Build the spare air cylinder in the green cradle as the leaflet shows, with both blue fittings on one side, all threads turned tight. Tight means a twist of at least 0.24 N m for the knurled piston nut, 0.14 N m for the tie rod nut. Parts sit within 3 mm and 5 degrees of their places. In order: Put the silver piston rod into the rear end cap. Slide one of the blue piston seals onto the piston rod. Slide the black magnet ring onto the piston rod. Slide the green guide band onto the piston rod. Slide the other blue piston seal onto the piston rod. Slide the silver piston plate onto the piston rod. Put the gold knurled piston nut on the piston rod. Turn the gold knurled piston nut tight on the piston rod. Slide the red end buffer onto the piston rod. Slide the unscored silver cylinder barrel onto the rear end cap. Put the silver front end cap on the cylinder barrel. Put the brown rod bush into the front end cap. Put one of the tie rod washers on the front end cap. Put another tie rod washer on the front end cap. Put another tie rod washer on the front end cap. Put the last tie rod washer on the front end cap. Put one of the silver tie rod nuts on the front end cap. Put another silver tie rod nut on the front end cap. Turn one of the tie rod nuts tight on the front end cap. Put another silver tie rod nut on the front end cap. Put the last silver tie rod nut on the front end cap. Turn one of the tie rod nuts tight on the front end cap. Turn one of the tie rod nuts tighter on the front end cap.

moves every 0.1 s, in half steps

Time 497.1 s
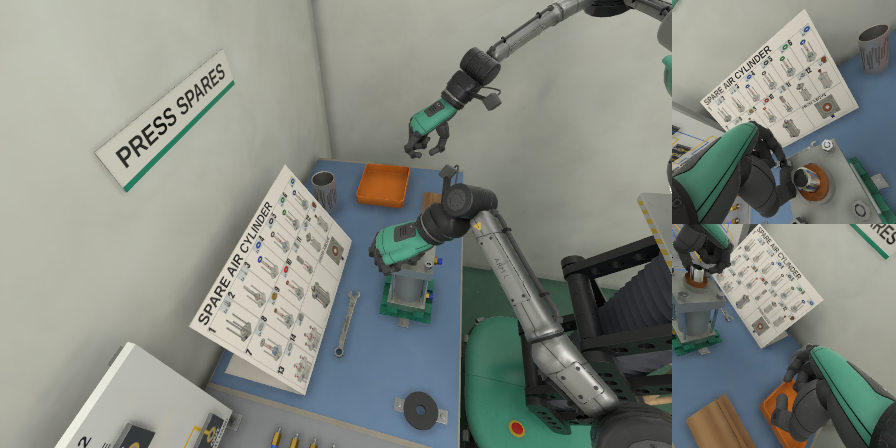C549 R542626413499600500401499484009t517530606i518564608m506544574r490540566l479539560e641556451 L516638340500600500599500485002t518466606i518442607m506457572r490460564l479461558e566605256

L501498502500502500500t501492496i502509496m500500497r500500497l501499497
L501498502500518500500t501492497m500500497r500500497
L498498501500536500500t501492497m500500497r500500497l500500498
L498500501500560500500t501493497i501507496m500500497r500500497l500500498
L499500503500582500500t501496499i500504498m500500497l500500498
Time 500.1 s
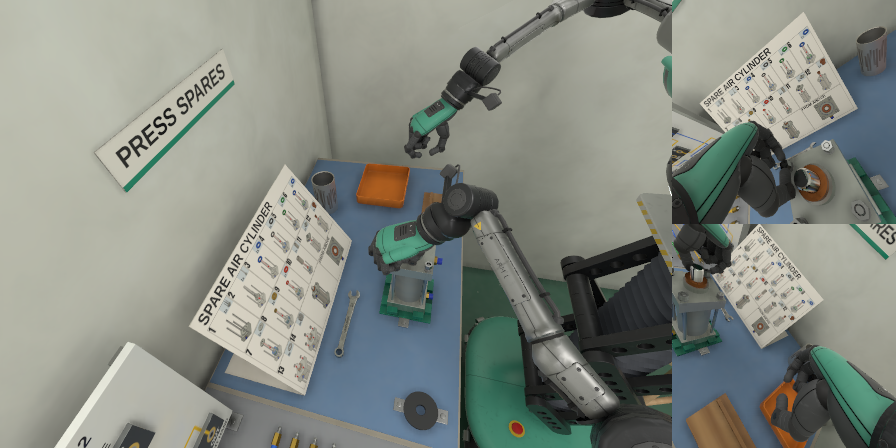C549 R542626413499600500401499484009t517530606i518564608m506544574r490540566l479539560e641556451 L516638341500600501598501483003t517467606i518441608m507456573r490460566l479461559e566604255

L499502498497536499500t502492495i502508495l501500497
L498500501500562500500m500500497r500500497
L499500503500580500500t501491496i502509496m500500497r500500497l501499497e501472453
L499500503500588500500i501509496m500500497
L502500504500592500500m500500497r500500497l500500498
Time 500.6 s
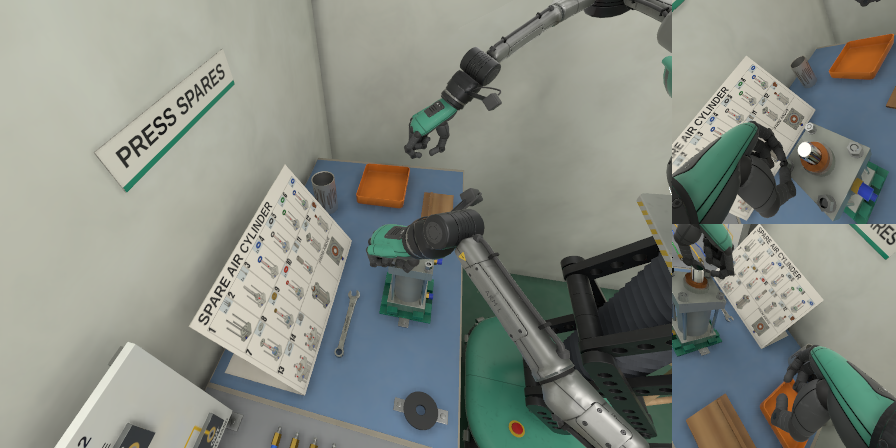C549 R542626413499600500401499484009t517530606i518564608m506544574r490540566l479539560e641556451 L515638341500600500567500425002t518466606i518441608m507456568r490460561l479460555e566599246

L502500504500592500500m500500497r500499497l500500498
L502500504500592500500
L501498502500592500500m500500497r500499498l500499498
L502498504502590499500
L504498503502584499500
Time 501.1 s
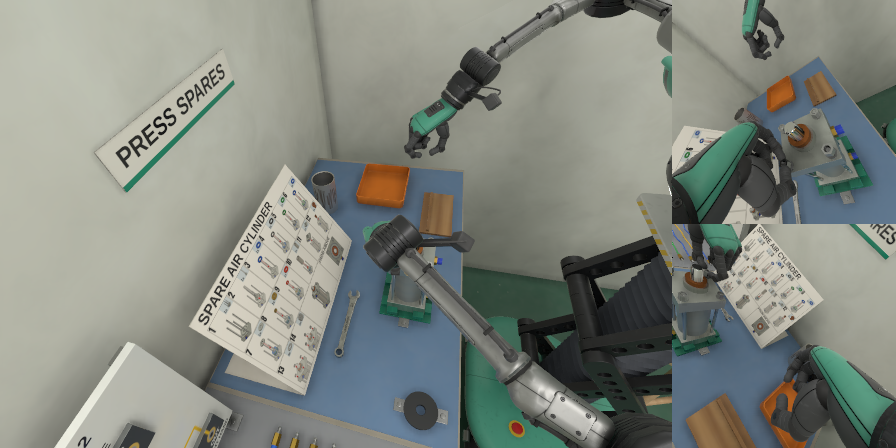C549 R542626413499600500401499484009t517530606i518564608m506544574r490540566l479539560e641556451 L515638342500600500488500401001t519465605i518441608m507456564r490459557l479460552e562595251

L504498503500572500500t500495498i502507496m500499499r500499499
L503498501501544502500t500498499i500503499m500499500r500499500
L503498501501512502500t500501500i500499500m500500501r500500501
L502500499498484501500t500501500i499498500r500501501
L501500497500464500500t500502500i500497500
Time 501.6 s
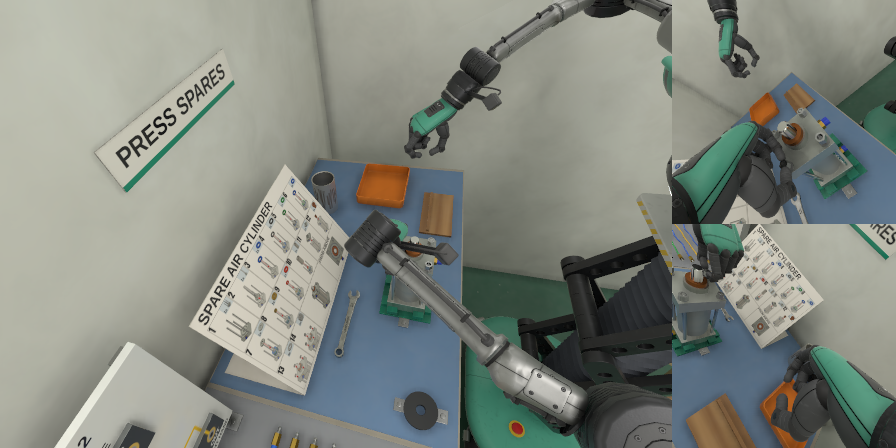C549 R542626413499600500401499484009t517530606i518564608m506544574r490540566l479539560e641556451 L516638342500600500467500406003t518467606i518440608m507456565r491459558l479459552e559594258

L499500498500440500500t500502500i500497500
L499500498500418500500t500503500
L501500497500410500500
L501498497500410500500t500501500i500498500m500501502r500500501l500500502
L501498497502408499500t500499500i500499499m500501505r500500504l500500503
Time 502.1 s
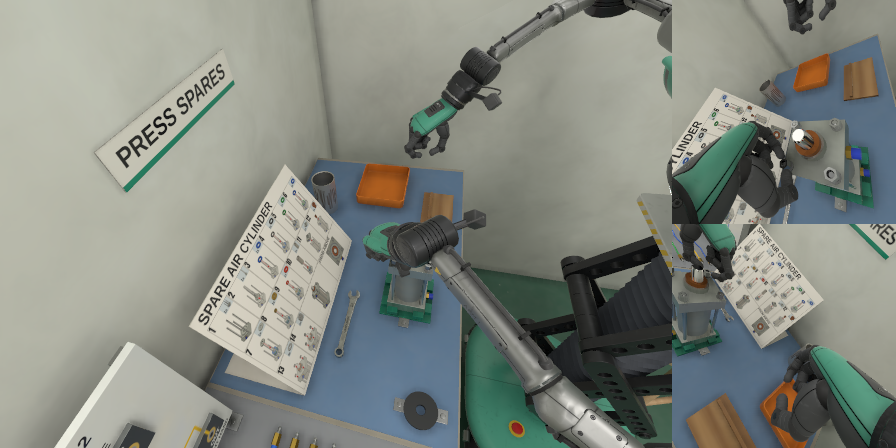C549 R542626413499600500401499484009t517530606i518564608m506544574r490540566l479539560e641556451 L516638341500600500545500411008t518470606i518437608m507457566r491460559l478460553e564596245

L501500497502408499500t499499500m500500506r500501504l500501503
L501500497500408500500t499500500m500500506r500502503l501502503
L502500499500408500500t499498500i500503500m500499505r499500505l501501505e496520533
L500500500500414500500t500495500i500505500l500500504
L499500498498428501500
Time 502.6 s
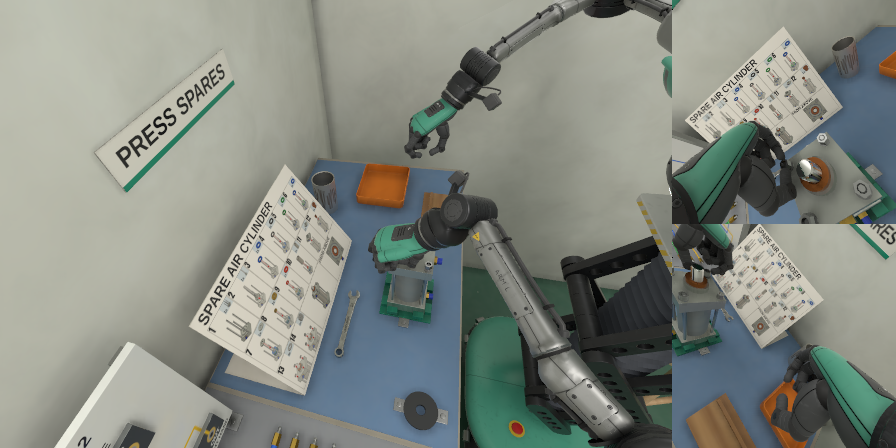C549 R542626413499600500401499484009t517530606i518564608m506544574r490540566l479539560e641556451 L516638341500600501596501473004t517467606i518440608m507456574r490460566l479461559e565601250

L502500499497456499500t500499500i500505500
Lt500499499i500502499m500500499r500500499
Lt501495497i501505497m500500497r500500497l501500497
hold
L500500500500500500500t501497499i501504499m500500497r500500497
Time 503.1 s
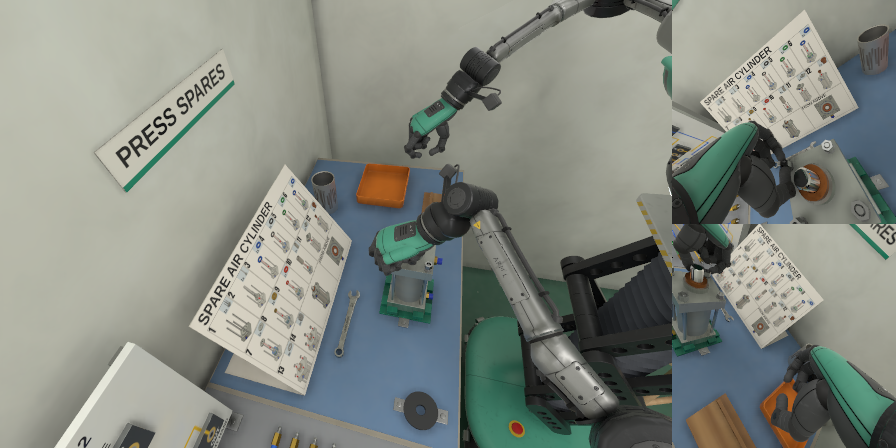C549 R542626413499600500401499484009t517530606i518564608m506544574r490540566l479539560e641556451 L516638340500600501599500485002t517466606i518442607m507456571r490460563l479461557e565603255

L500500500t501497499m500500497r500500497l501500498
L500500500500510500500m500500497l501500498
L500502500500526500500m500500497r500500497l500500498
L498502501500548500500m500500497l500500498
L498500501498572501500
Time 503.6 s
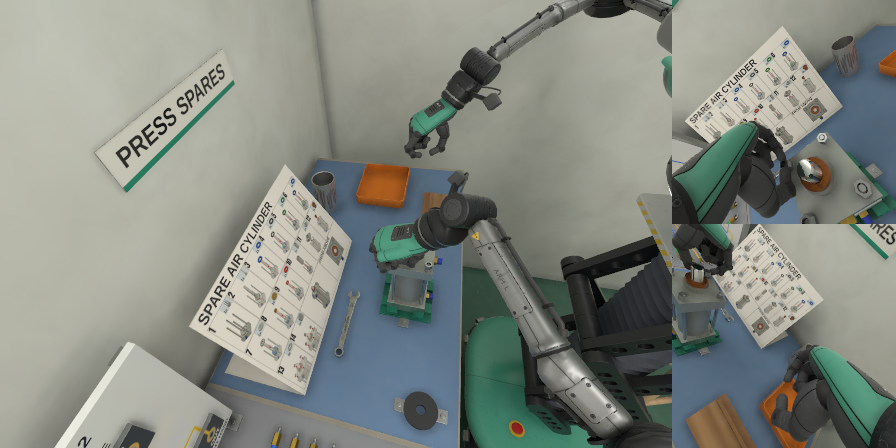C549 R542626413499600500401499484009t517530606i518564608m506544574r490540566l479539560e641556451 L516638341500600500591500459002t518466606i519442608m507456567r490460560l479461554e565601251

L499500503498586501500t500495498i500504497m500500497r500499498l500499498e501470457
L499500503500590500500t500494498i501506497m500500497r500499498
L501500502502592499500i501506496r500499498l500499498
L501500502502592499500t501493497i501507496m500499498r500499498
L501500502500592500500t502492496i502508495l500499499
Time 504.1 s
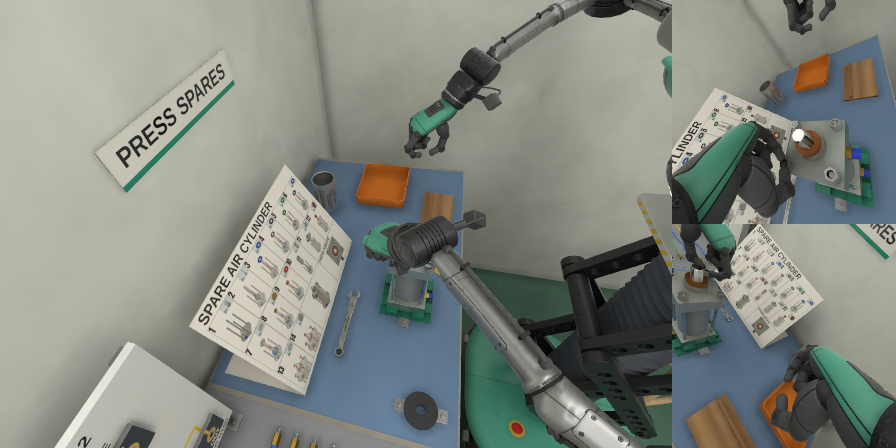C549 R542626413499600500401499484009t517530606i518564608m506544574r490540566l479539560e641556451 L515638341500600500529500404002t517465606i518441608m507455563r490459557l478459551e564595245

L502500504500592500500i502509495r500499499
L502498504500588500500r500498499
L504498503500582500500
L504498503501560502500t501496498i501505498r499500500
Lt500500499i500501500r500501500
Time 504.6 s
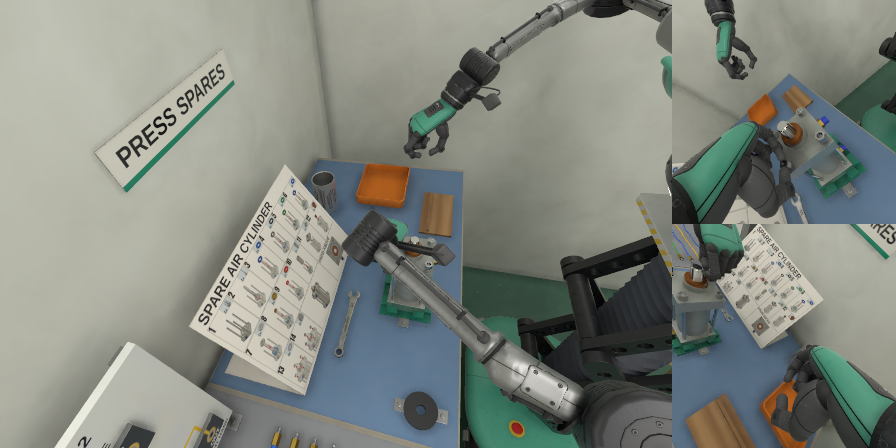C549 R542626413499600500401499484009t517530606i518564608m506544574r490540566l479539560e641556451 L515638342500600500463500407002t517466606i519442607m507455562r490458556l478459551e559593258

L504498498500496500500t500501500i500499500
R502498499 L501500497500474500500t500502500i500497500r500501500
L499500498500452500500t500503501i500497500
L499500498500428500500
L498500496500414500500t500501500i499498500m500501503r500500502l500501501
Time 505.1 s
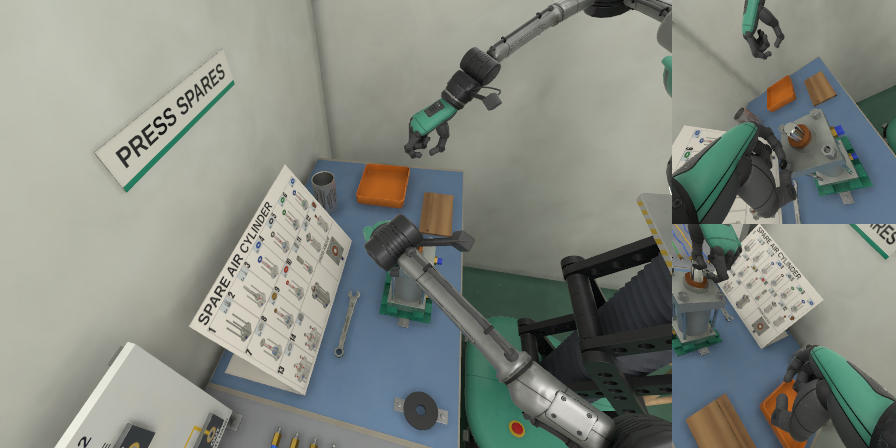C549 R542626413499600500401499484009t517530606i518564608m506544574r490540566l479539560e641556451 L515638342500600500505500400007t517469607i519438608m507455563r490459556l478459551e561594251

L500500496500410500500i499498500m500501506r500501504l500501503
L501498497500408500500t501500500r500501507
L504500498502408499500m499500506l501501506
L502498499503408501500m499500506
L502500499500408500500r500500502e496516524
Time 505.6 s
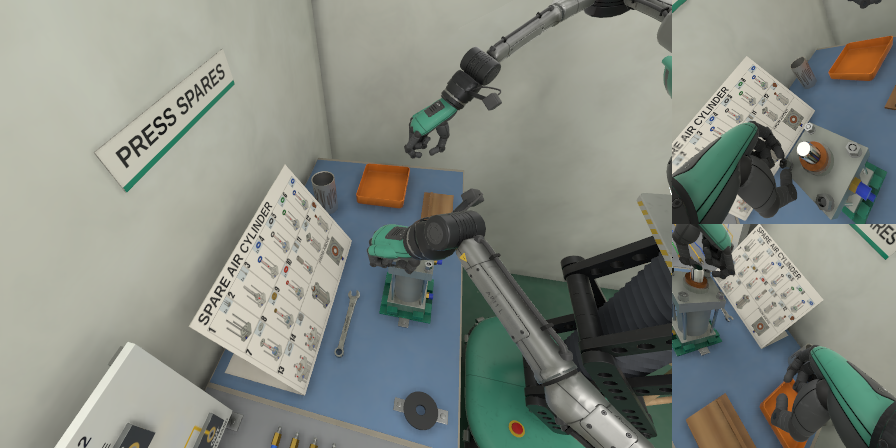C549 R542626413499600500401499484009t517530606i518564608m506544574r490540566l479539560e641556451 L516638341500600501578500438008t518469606i518436608m506456572r490460564l479461558e565597245

L499500498500412500500t500495500i500505500m500500503r500500503l500500502
L499500498498418501500
L502498499498440501500i501505500
L500500500497472499500t500500499i500501499
L500502500499502498500t501497497i501504497m500500498r500499498l501500499
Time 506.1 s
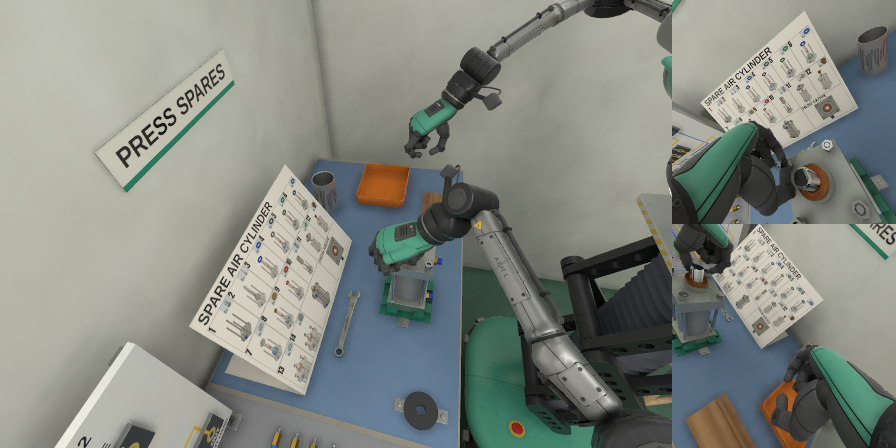C549 R542626413499600500401499484009t517530606i518564608m506544574r490540566l479539560e641556451 L516638340500600501599501484003t517467607i518440608m506456574r490460566l478460559e564601254

L498500501499524498500t502493496i501507496m500500497r500500497l501500497
L498500501497548499500t502492496i502508496m500500497r500500497
L499500503498572501500t501491496i501508496m500500497r500500497l501500497
L499500503500588500500m500500497r500500497e503472456
L501500502502592499500t501492497i501508497m500500497r500500497l500500498
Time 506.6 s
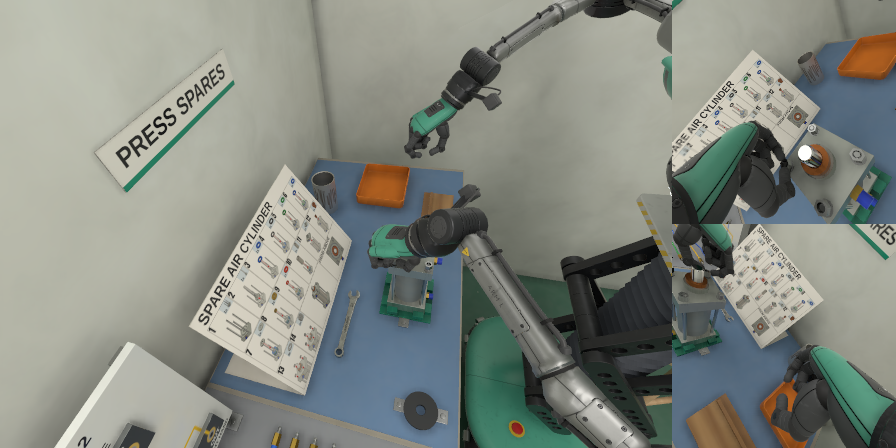C549 R542626413499600500401499484009t517530606i518564608m506544574r490540566l479539560e641557451 L515638341500600500572500431002t517466606i518441607m506456569r490460561l479460555e564597246

L502500504500590500500t502491496i502509496m500500497r500500497l500500498
L502500504500590500500m500500497l500500498
L502500504500592500500m500500497r500499497l500499498
L504500503500592500500m500500497l500499498
L505500502500588500500
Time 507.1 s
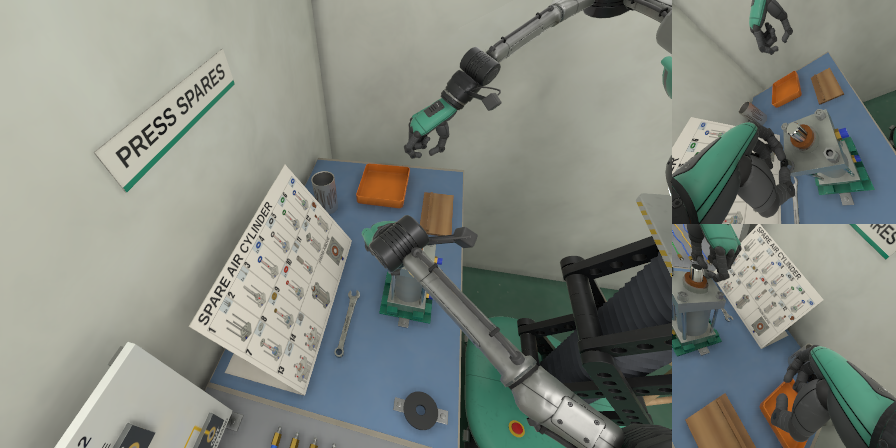C549 R542626413499600500401499484009t517530606i518564608m506544574r490540566l479539560e641557451 L515638342500600500496500400002t517466606i519441608m506456564r490459557l479459552e561593249

L505500502500582500500m500499498r499499499l500499499
L505498502501560502500t501496498i500505498m500499500r500499500
Lt501500500i500500501m500500501r500500501l500500501
L504500498500496500500t500501500i500499500r500501501l500501501
L504500498500476500500t500502500i500498500
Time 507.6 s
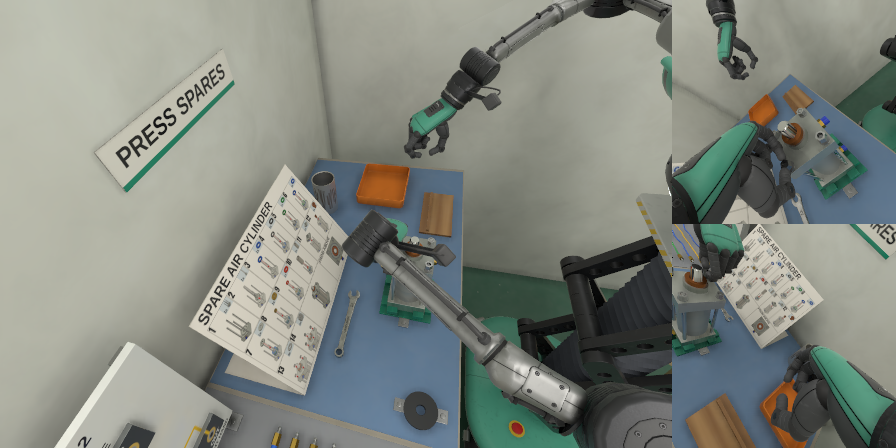C549 R542626413499600500401499484009t517530606i518564608m506544574r490540566l479539560e641557451 L516638342500600501467501406004t517467606i519440609m506456564r490459558l478459552e558592258

L501500497498452501500i500497499
L498500496498428501500t500502500e518498442
L500500496500412500500t500502500i500498500
L501500497502408499500t501501500i500498500m500501505r500500503l500500502
L501500497502408499500m500500506r500500504
